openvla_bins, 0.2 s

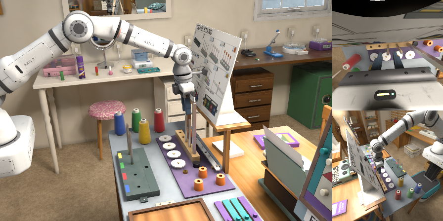R 82 -4 1266, 12 91 41, 25 37 -90, 30. Camera 671, -3 -92 -39

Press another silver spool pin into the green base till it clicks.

129 148 136 128 128 128 69
